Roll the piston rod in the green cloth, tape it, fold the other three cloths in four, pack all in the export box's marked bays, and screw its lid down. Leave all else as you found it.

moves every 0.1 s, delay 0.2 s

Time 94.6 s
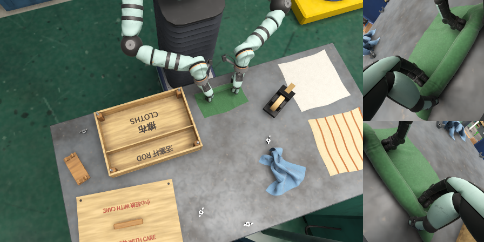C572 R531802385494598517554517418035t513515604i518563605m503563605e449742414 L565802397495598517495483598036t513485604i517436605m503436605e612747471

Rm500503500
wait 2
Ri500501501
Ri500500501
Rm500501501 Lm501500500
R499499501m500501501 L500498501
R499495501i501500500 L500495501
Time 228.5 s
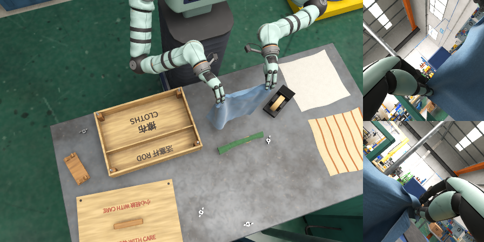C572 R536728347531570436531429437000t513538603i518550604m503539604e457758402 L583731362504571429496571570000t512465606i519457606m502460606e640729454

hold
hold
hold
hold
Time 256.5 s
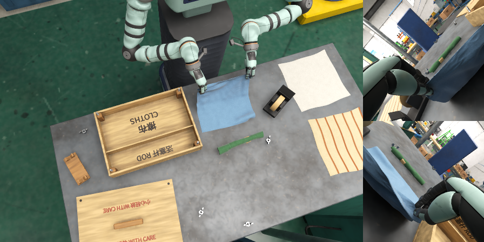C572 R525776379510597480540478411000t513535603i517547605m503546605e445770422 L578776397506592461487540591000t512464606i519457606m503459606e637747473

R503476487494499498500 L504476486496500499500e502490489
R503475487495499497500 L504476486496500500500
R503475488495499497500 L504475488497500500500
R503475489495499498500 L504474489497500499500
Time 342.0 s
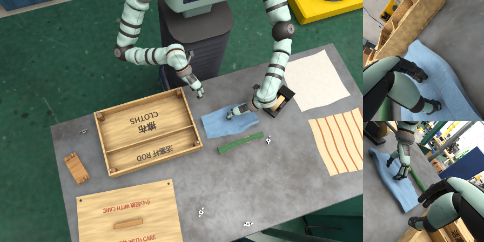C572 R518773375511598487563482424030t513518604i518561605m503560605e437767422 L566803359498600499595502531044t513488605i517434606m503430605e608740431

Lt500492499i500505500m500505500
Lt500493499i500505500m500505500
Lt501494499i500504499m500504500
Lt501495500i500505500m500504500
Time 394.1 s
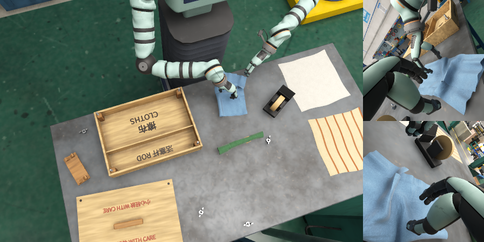C572 R556795383495600502591505459044t512511604i518568605m503568605e463758401 L581782407483596480562526574045t513489604i518432605m504432605e648732488

R499498501 L498499501
R500498498500500501500 L493501500500501500500
R500498494501499502500 L487503499500503500500
R501498490502499504500 L480505499500505500500
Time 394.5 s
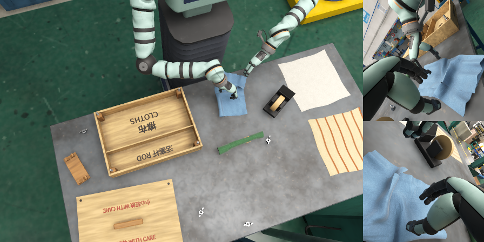C572 R556795383495600502591506459045t512511604i518568605m503568605e464757400 L580783407483596480563526573045t513489604i518432605m504432605e648733488

R501498487502499505500 L475506498499506500500
R501498486502499505500 L473507498499507500500
R502497486502499505500 L473508499500507500500
R502497487502499505500 L472508499500507500500
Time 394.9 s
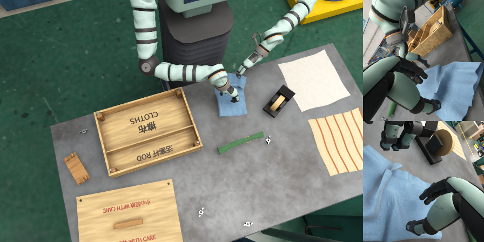C572 R556795377488599505591513461045t512511604i518568605m503568605e468754397 L570786406481596481569527567045t513489604i518432605m504432605e644739482

R502498487502499505500 L472508498499507500500
R502500487502499505500 L474511498499506500500
R501503489502499504500 L477514499500506500500
R500510493 L486519500
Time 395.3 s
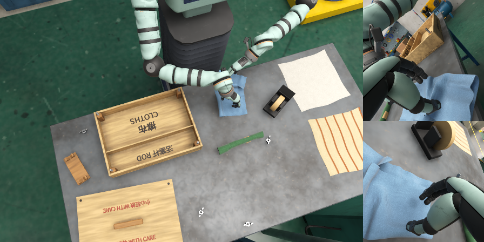C572 R557795371480598508590522463045t512511604i518568605m503568605e474749394 L559791405479596483576527560045t513489604i518432605m504432605e639746474

R499515497500500501500 L494522500
R499513501 L497518501
R499508502 L499511501
L500505501
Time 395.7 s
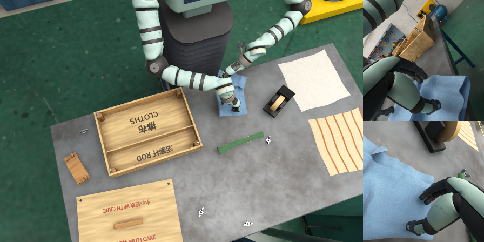C572 R558800369477597509590525464045t512511604i518568605m503568605e476750395 L555800404478596484577527557045t513489604i518432605m504432605e635750473

hold
R499499500
hold
Lt500501500
hold
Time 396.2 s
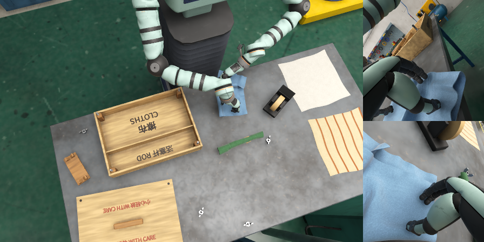C572 R558801369478597509590524464045t512511604i518568605m503568605e476750395 L555801404478596484577527557044t513489604i518432605m504432605e635751473

Lt500502500
R499499500
Rm501500500
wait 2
R499499498
R499499495 Lt499502501
R499499492
R500499489m499500500
R500499488
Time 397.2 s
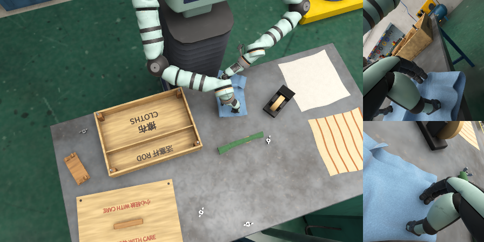C572 R558801368478597509590524464045t512510604i518568605m504568605e477749394 L555801404478596484577527557044t513489605i518432605m504432605e635751473

R500499489 Lt500503500
R500499489
R500499489m500501500 L499500501
R499499491
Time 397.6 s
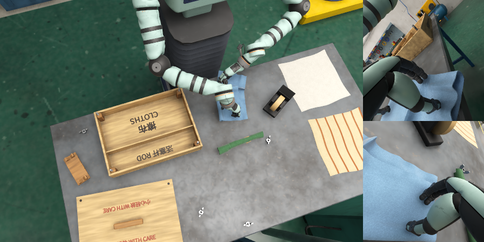C572 R558801362478597509590524464045t512510604i518568605m503568605e479748393 L555801404478596484577527557044t513489605i518432605m504432605e635751473

R499499495
R499499498
Lt500503499
hold
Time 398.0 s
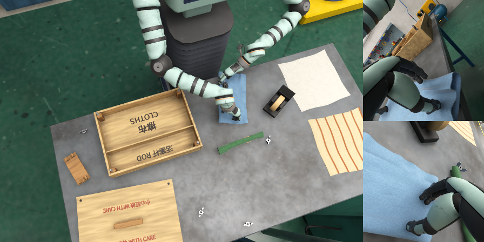C572 R558801359478597509590524464045t512510604i518568605m503568605e481747393 L555801404478596484577527557045t512489605i518432605m504432605e635751473

hold
R498491500i501501500 L499494501t500509500i500495500m500495500
R496482499 L500487501t500510500
R492472500 L500481499500498500500t500505500
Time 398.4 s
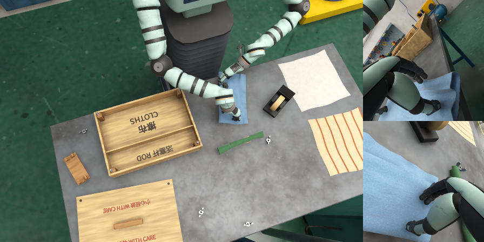C572 R558800359478597509590524464045t512510604i518568605m503568605e480746393 L555800404478596484577527557048t512492604i518431605m504431605e635751473

R489467500499500499500i499500500 L500479497501496500500t500499500
R485469499499501498500 L501485493502491499500
R482475499499502497500 L503492489503486498500
R482480500499502497500 L504496487503484497500
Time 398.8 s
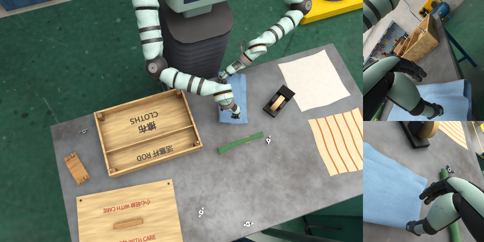C572 R554788358479598508590522463046t512510604i518569605m503569605e473743389 L556793402480597484573526563056t512496604i518427605m504427605e635750473

R483483500499502497500 L504498487503484497500
R483484499499501497500 L504499487504484498500
R483484499499501498500 L505499487504484498500
R483484500499502498500 L505499487503484497500
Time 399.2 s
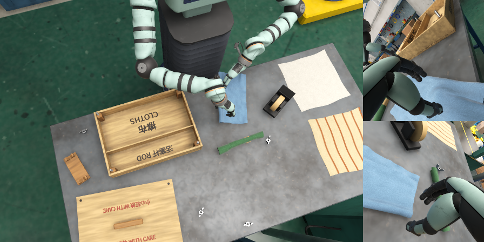C572 R546780357484599506590517460045t512510604i517569605m503569605e464742388 L558793396487598486556519580055t512495604i518427605m504427605e629756473

R483484500499502497500 L504499487503484497500
R481483499499502497500 L504500487503484497500
R479483499499502497500 L504500487503484497500
R474483498499503497500 L504502488503485497500
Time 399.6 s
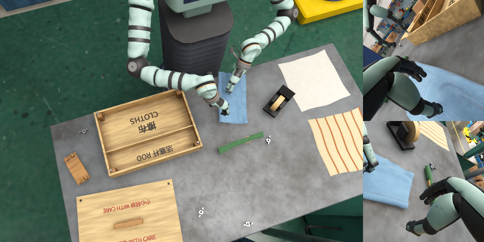C572 R539774356489599505590512457045t512510604i517569605m503569605e455740388 L561793390494599489536512593055t512495604i518427605m504427605e622761470

R469483497499504497500 L503503489503486497500
R466485496498504497500 L503505492503489498500
R464486495498504498500 L502506495502493499500
R463488495499505498500 L501507497501495499500
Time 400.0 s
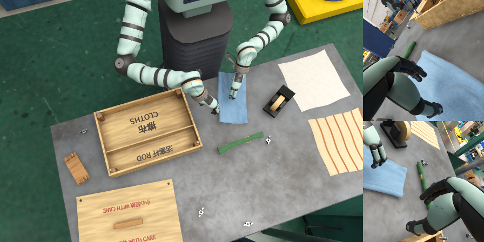C572 R526767354494600503588507452045t512510604i517569605m503569605e442738390 L562795385499600494516506599055t512495604i518427605m504427605e615765466

R464489495499505498500e471495512 L501508499500496500500
R464489494499505499500e473495513 L501508499500497500500
R464490494499504499500 L501508499501497500500
R464490494499504498500 L501508499501497500500
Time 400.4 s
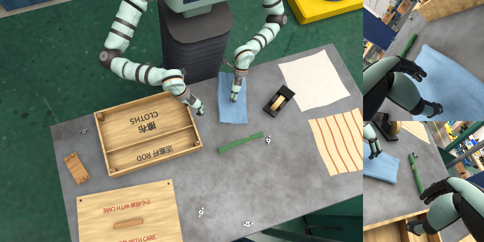C572 R510762351497600501584503446045t512510604i517569605m503569605e428735395 L563799384500600495510505599055t512495604i518427605m504427605e613767466

R465490495499505498500 L500507499501497500500
R473492497 L500505499
R484494499500502500500 L501503500500499500500
R494496499
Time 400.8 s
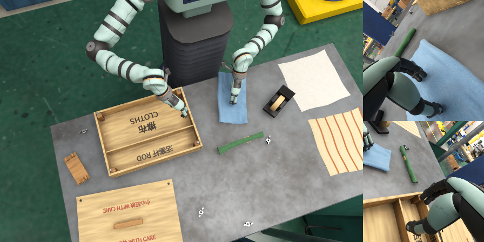C572 R495759349500600500581500441045t512510604i517569605m503569605e417731402 L563803383500600497506503600055t512495604i518427605m504427605e611767466

hold
R501499501
Lt500499501
Lt500495500i500504500m500503500
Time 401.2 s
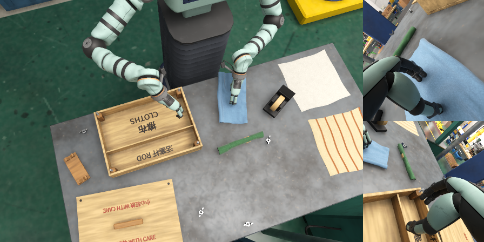C572 R493758348500600500580500440045t512510604i517569605m503569605e416730402 L563803383500600497505503600056t513495604i518427605m504427605e611767466

Lt500494500i500506500m500505500
L501500501500500500500t500495500
Lt500495500i500505500m500505500
L500500500500500500500t500495500i500505500m500505500
Lt500495500i500505500m500505500
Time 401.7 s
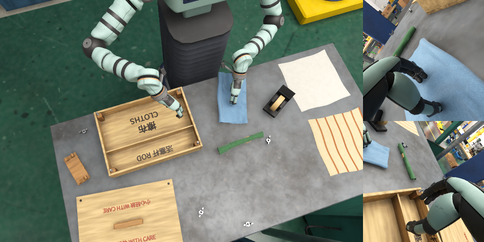C572 R493758348500600500580500440045t512510604i517569605m503569605e416730402 L563803383500600498505502600048t513492604i518432605m504431605e611767466

Lt500495500i500505500m500505500
Lt500495500i500505500m500505500
L501500502500500500500t500495500i500504500m500505500
Lt500495500i500504500m500505500
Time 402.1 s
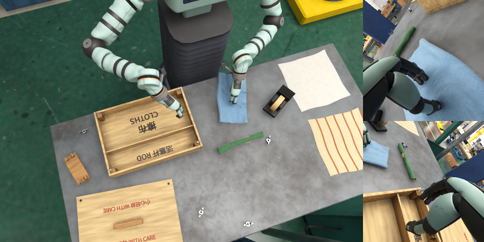C572 R493758348500600500580500440045t512510604i517569605m503569605e416730402 L563803383500600498505502600039t512489604i518438605m504437605e610767465

L501500501t500495500i500505500m500505500
Lt500495500m500505500
Lt500495500i500505500m500505500
Lt500495500i500505500m500505500
